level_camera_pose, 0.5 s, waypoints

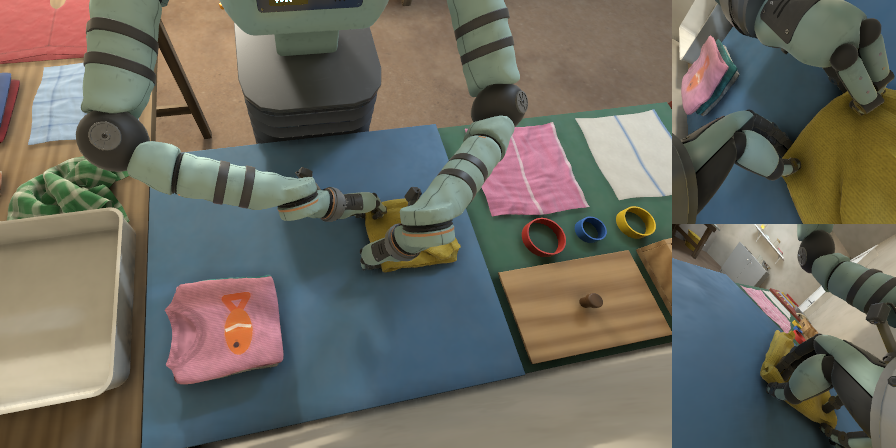R 110 664 304, 34 94 6, 93 -34 10, 14, tips 13 25 105, 17 52 105, 3 51 105. L 133 664 200, 33 94 7, 92 -34 22, 13, tips 13 -26 104, 17 -52 105, 3 -50 105. Base. Camera 681, 5 92 38, 100 -6 0
R528666326534594506593466510014t500500500i500500500m500500500 L533666300533594507592466522013t500500500i500500500m500500500 B500500500

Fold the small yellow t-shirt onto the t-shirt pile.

R529667326533594506593466510000t499505500i500491500m500492500 L535667300533594507592467522000t500492500i500510500m500510500
